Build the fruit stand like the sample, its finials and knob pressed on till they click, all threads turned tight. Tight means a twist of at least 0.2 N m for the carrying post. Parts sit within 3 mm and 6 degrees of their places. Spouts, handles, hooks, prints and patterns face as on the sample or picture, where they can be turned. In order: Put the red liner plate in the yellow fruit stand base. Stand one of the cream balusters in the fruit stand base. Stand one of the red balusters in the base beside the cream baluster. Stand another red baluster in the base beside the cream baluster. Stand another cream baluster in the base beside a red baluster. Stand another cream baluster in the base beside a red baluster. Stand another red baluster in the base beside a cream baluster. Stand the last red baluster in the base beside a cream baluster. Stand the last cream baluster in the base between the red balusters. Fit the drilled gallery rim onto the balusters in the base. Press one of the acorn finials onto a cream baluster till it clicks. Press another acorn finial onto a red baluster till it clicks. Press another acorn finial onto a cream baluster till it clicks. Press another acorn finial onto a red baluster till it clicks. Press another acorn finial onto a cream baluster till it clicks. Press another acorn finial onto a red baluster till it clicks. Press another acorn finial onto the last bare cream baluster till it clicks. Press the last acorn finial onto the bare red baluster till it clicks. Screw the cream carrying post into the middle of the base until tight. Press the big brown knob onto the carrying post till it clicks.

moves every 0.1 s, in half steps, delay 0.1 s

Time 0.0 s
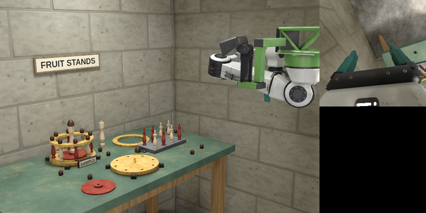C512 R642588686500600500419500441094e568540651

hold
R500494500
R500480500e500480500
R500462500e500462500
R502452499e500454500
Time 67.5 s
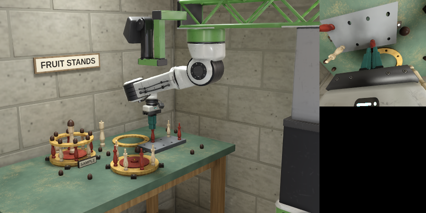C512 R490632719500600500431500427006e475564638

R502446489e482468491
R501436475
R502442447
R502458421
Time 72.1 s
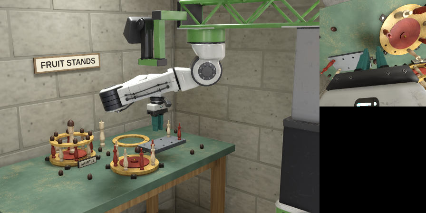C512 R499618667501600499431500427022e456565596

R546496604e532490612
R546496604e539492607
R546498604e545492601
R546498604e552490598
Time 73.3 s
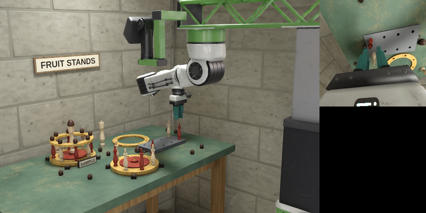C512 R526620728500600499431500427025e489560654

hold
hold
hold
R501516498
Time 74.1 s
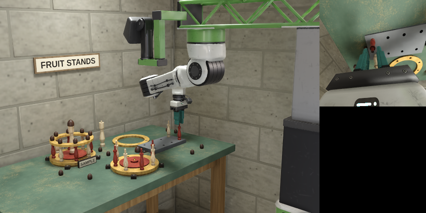C512 R527629729500600500431500427025e491563655

R500510500
R500502500
hold
hold
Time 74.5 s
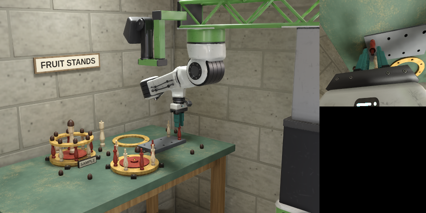C512 R526632730500600500431500427025e492565655

hold
hold
hold
hold
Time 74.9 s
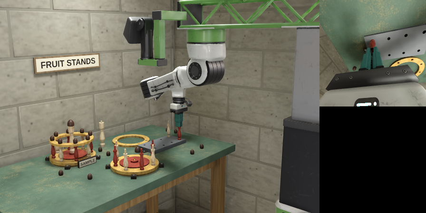C512 R526632730500600500431500427007e492565655

hold
R501484498
R499464497
R493444493
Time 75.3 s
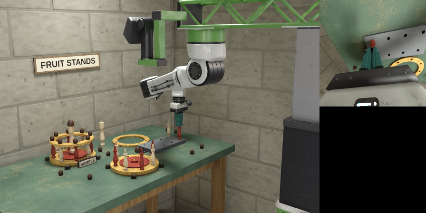C512 R526629729500600500431500427006e492564655

R483434482
R462438462e449470468
R444454442e432478446
R431474426
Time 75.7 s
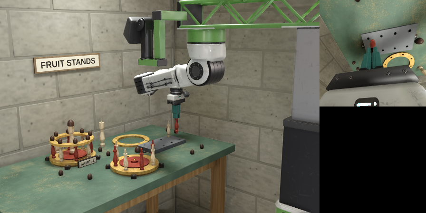C512 R521617724500600501431500427006e485559652

R425492420
R423502419
R422504416e440506411
R423502419e446500410
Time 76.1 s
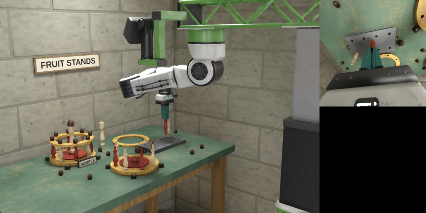C512 R505615707500600500431500427006e471560635

R423500419e452502407
R423502419e459504406
R421502418e465502405
R423502419e470500404
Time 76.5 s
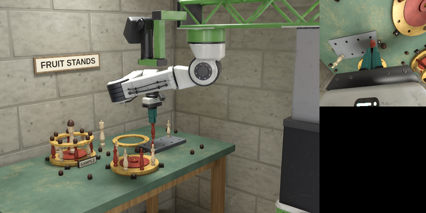C512 R489616690500600500431500427006e460560615

R423504419e476498405
R423508419
R424512422
R431518429
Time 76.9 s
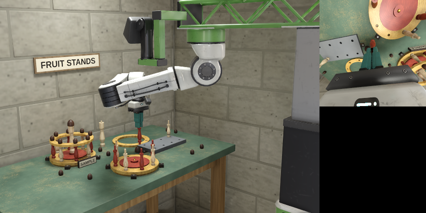C512 R472617673500600500431500427006e455561595

R440522437e499504429
R459526456e502504452
R477526476
R491518492
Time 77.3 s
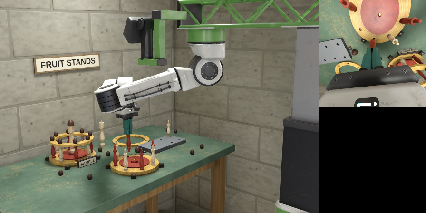C512 R461622662500600500431500427006e455562580

hold
hold
hold
R502510501
R500522500
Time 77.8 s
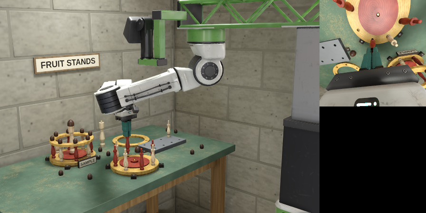C512 R460624661500600500431500427006e455563579

R500528500
R500526500
R500524500
R501524498
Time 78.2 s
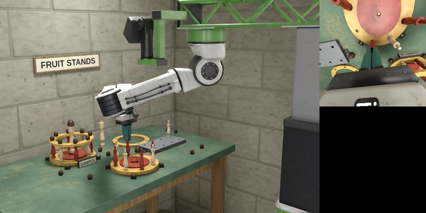C512 R460629661500600500431500427006e456566579

R501526498
R501528498
R501530498
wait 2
R501514498500500500511
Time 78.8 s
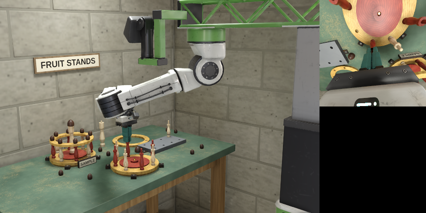C512 R461631661500600500431500427006e456567579

R501502498500500500516e498496499
R501498498
hold
R502498501
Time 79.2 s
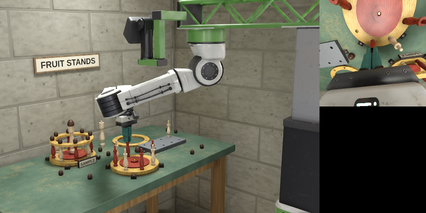C512 R461631661500600500431500427010e456567579

hold
hold
R500496500
R500482500
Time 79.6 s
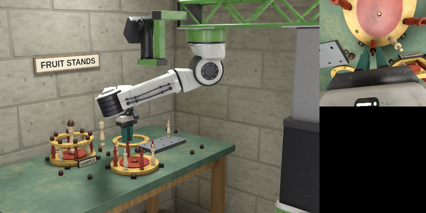C512 R461631661500600500431500427022e456567579

R502466501
R507452511
R516450527
R533458553e493476557
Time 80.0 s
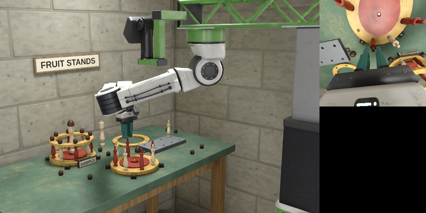C512 R461624662500600500431500427022e455564580

R548470575500500500503e498480583
R557482590
R558488593
R559494595
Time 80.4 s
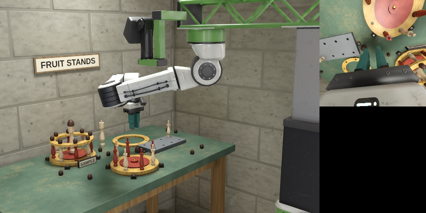C512 R470617676500600500431500427022e455560595

R558496595e527494604
R558498595e532490600
R558496595e538486599
R560498594
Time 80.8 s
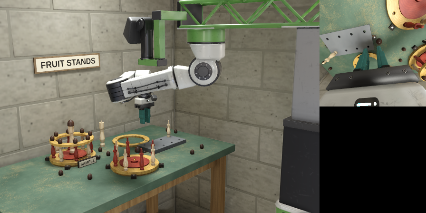C512 R482617697500600500431500427025e460559617

R560498594
R558498595
R558498595
R558502595e574484589
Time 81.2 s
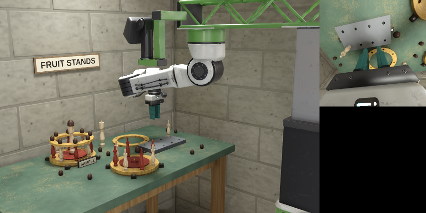C512 R495616717500600500432500427025e472558638

R558506593e581482586
R553514585
R545522575502500501500
R529524551
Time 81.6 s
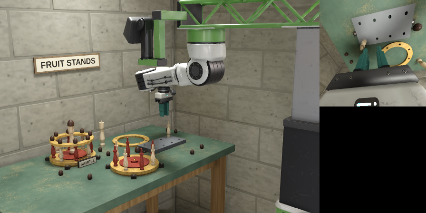C512 R507618736501600500431500427025e489555656

R515524528
R504516509
hold
R500500500
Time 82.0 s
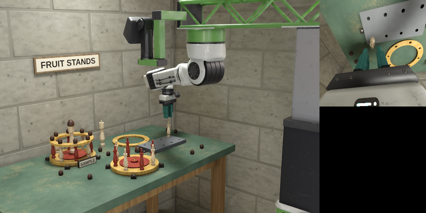C512 R512622743500600500432500427025e499556662

hold
R500502500
R501516498
R502530497
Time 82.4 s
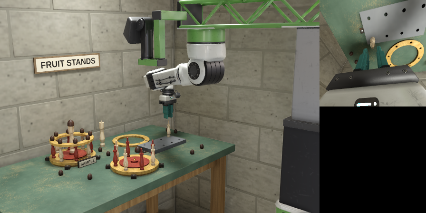C512 R512623744500600500431500427025e499556662

R501540498
R500538500500500500475
R500526500
R501512498
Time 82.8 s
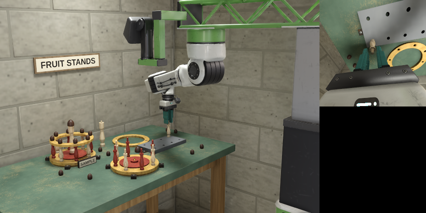C512 R512631743500600500431500427025e501560662

hold
hold
hold
R500498500
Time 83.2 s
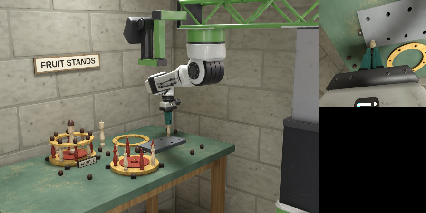C512 R512632743500600500431500427007e501561662

hold
hold
hold
R500484500
R498468499
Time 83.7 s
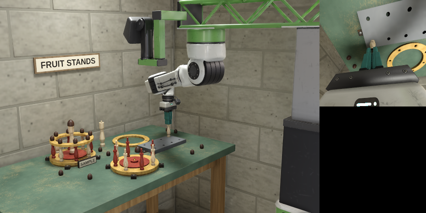C512 R512631743500600500431500427006e501560662

R496448491
R494438480e460470485
R483440459
R472452435
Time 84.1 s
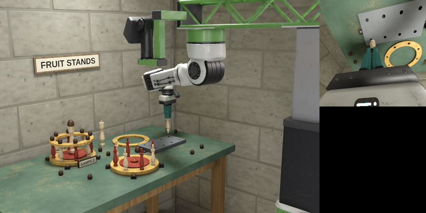C512 R511620740500600500431500427006e496556660

R466472415
R463488404
R461500400e424514415
R459502399e431510414
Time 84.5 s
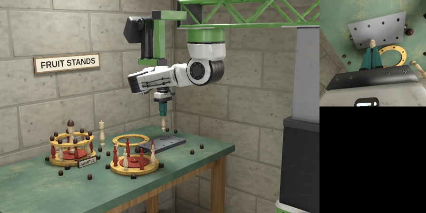C512 R503615723500600501431500427006e479557646

R461502400e439512413
R461504400e447514411
R458504401e452512407
R458504401e459512404
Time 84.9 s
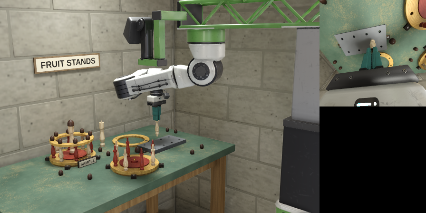C512 R495616702500600501431500427006e465559627

R460504402e464510402
R460506402e470506401
R460510402
R461512403
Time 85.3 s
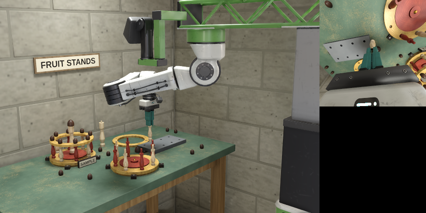C512 R486617681500600501431500427006e457561606

R467518413
R472522428
R478524451
R489522472
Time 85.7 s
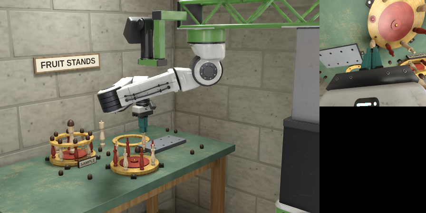C512 R479621664500600500431500427006e455564586

R496514488
hold
hold
hold
R500512500e500500500
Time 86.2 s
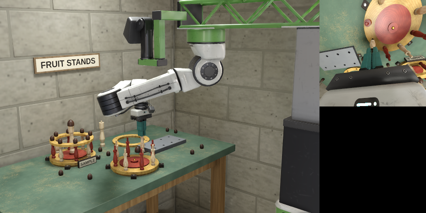C512 R478624661500600500431500427006e456566582

R500524500e501504498
R500528500
R500524500
R500524500
